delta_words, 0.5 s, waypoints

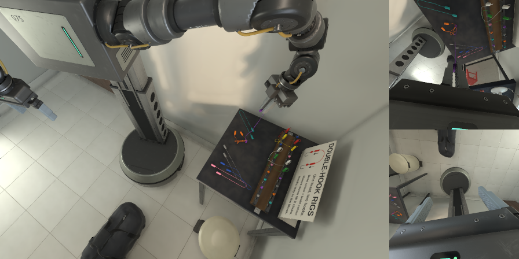R -532 501 355, 0 100 0, -97 0 25, 110. L 249 594 424, -30 95 -9, 27 0 -96, 8. Base. Camera 1689, -2 87 49, 100 3 0

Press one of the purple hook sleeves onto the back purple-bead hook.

R right 0 tipaway 0 L left 9 up 51 away 3 cw 23 close 2
